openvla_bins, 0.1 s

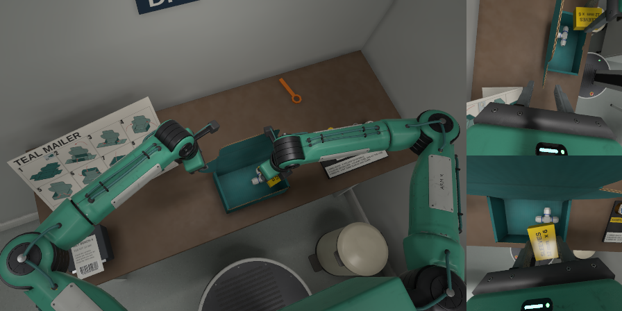R 120 55 1054, -11 31 95, 83 -50 26, 49. L -95 11 980, 21 24 95, 36 88 -30, 43. Base. Camera 1163, 8 -34 -94

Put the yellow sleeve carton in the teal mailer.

112 131 133 127 132 138 110 128 128 128 128 128 128 101 128 128 128
